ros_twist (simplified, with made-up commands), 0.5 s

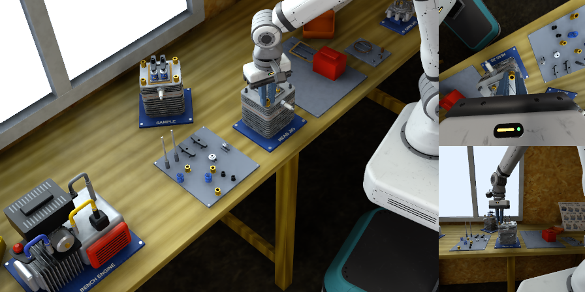R 444 213 149, 0 0 -100, 54 84 0, 12. Base. Camera -150 1203 1247, 41 -53 -74, -83 -56 -6

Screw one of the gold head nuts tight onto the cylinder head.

twist: {linear: {x: 0.000, y: 0.000, z: -0.001}, angular: {x: 0.00, y: 0.00, z: -2.19}}
gripper: {position: 0.007}
cmd_vel: {linear: {x: 0.000, y: 0.000}, angular: {z: 0.000}}
